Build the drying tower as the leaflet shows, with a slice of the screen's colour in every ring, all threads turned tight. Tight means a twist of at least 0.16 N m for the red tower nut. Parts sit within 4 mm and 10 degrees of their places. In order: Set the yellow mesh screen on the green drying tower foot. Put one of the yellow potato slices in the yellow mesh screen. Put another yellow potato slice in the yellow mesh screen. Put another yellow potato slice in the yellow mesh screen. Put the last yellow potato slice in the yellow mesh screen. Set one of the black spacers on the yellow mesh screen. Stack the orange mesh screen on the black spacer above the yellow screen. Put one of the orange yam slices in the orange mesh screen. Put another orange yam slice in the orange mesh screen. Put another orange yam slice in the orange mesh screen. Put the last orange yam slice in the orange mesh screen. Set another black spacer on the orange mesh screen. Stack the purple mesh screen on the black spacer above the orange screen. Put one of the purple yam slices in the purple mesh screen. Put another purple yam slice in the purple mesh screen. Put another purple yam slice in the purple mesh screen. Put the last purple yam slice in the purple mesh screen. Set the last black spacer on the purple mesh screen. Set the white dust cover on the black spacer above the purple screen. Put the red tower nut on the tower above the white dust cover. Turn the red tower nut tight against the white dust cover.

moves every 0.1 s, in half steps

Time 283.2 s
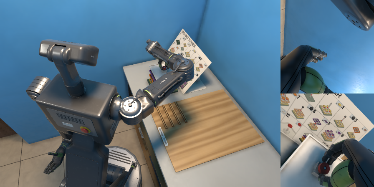C550 R539712487500600499590500544029t515524624i524567625m506568625r490542557l478541551e552649408 L356787351466425444508438578096t515512623i521394624m504394625r487393622l472396602e368734405

R498498500500396502500r500500505l500498505
R498498498502398502500r500500503
R498498498502404502500i499501501m501500500r500500502l501500502e531506445
R498498500502414502500r500500502l501500502
R498496502502420502500r500500502
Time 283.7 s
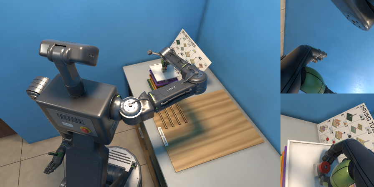C550 R539712487500600499520501598030t515524624i524569626m506569625r490541563l479539557e562651392 L356786351466425444508438578096t515512623i521394624m504394625r487393622l472396602e369734405

R500496500500424502500r500500502l500500502
R500496500500426500500r500500502
R498496500502426500500
R498498500502424500500e492542519
R498498498500424500500e483554533
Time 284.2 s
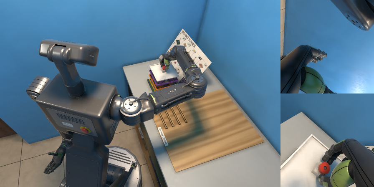C550 R539712487500600500453500588030t515524624i523569626m507569625r490541565l479539559e562658393 L356786351466425444508438578096t515512623i521394624m504394625r487393622l472396602e368734405

R498500496500416498500r500499501
R498498498500406498500
R496498498500406500500
R496496498500414500500
R498498498500424500500
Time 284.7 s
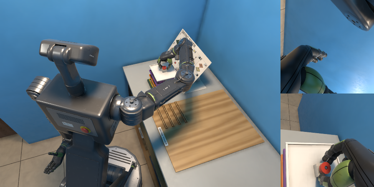C550 R539713487500600500404500527030t515524624i523569626m507569625r490540566l479539559e550664411 L356786351466425444508438578096t515512623i521394624m504394625r487393622l472396602e369734405

R498496498500450498500
R498496498500480498500
R502496496500496498500
hold
Rt500502501i500495500m500496500
